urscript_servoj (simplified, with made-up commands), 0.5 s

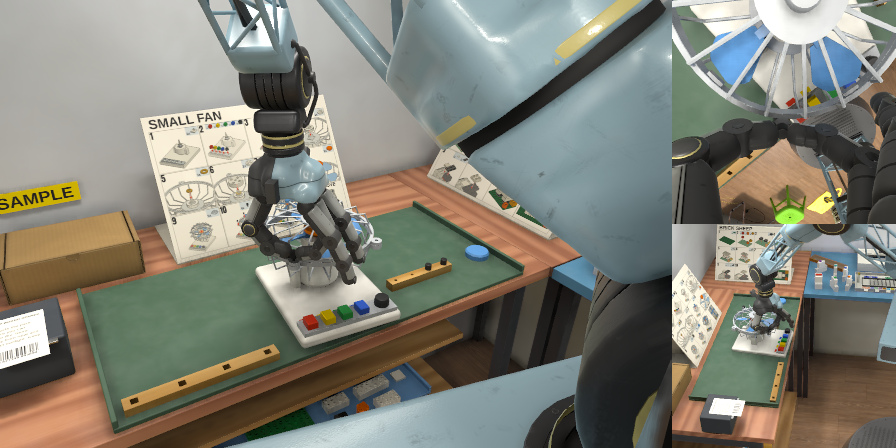R joints -43 45 -45 115 44 41 95, 638 66 139, -3 -6 -100, -56 -83 6, 6, tips 0 -17 157, 30 95 176, 0 12 159, -30 95 176. Torso joints 571. Camera -49 235 566, 84 -29 -46, -32 -95 1
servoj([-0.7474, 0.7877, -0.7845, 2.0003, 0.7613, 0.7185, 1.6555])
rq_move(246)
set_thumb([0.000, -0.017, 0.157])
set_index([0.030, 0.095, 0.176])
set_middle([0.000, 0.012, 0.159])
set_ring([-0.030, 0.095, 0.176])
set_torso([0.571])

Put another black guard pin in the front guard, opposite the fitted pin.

servoj([-0.7507, 0.7858, -0.7879, 1.9999, 0.7565, 0.7225, 1.6606])
rq_move(229)
set_thumb([0.000, -0.023, 0.156])
set_middle([0.000, 0.017, 0.159])
